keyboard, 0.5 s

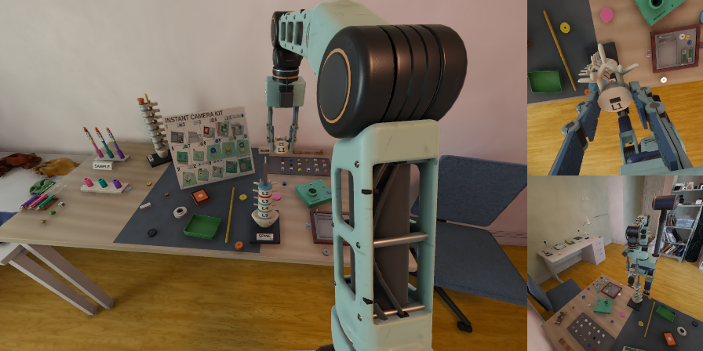R 53 318 544, 0 100 -1, 100 0 3, 44. Base. Camera 703, 0 63 78, 100 0 0

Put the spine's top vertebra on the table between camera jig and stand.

> d51 f107 w25 q4 x8
